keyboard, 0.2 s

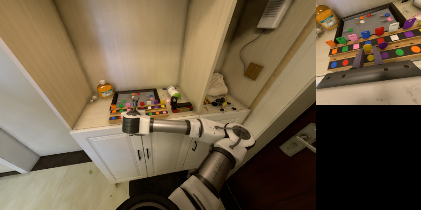R -130 402 453, -15 50 86, 99 1 17, 25. Base. Head -12 38. Camera 457, 0 61 79, 100 0 0

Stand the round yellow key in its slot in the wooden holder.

> f5 x25
